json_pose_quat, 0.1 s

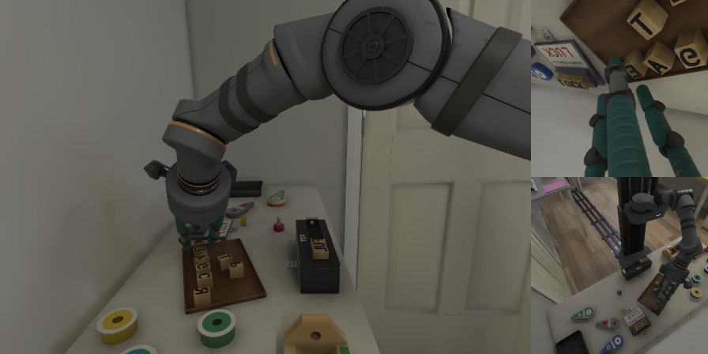R 741 -208 54, 35 -54 -77, -42 64 -64, 40. Base. Camera 459 311 320, 24 -94 -25, -97 -24 -4
{"arm": {"position": [0.741, -0.208, 0.054], "rotation": [0.096, -0.268, 0.901, -0.328], "gripper": 0.040}, "base": [0.000, 0.000, 0.000]}

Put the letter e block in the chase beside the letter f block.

{"arm": {"position": [0.741, -0.210, 0.044]}}
